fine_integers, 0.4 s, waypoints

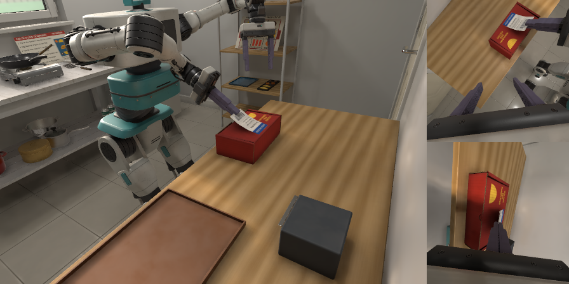R 466 -16 119, 84 0 -54, 54 1 84, 0. L 430 255 203, 17 -21 -96, -72 -69 2, 88. Base. Camera 867 -748 480, -49 72 -50, 84 54 -5
46617,-1584,11854,16122,16229,8788,0,42981,25519,20308,27559,-11678,3641,8792,0,0,0

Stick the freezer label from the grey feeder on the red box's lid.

45975,-1573,9538,16123,16242,8780,1400,42973,25519,20319,27557,-11678,3640,8792,1,3,1
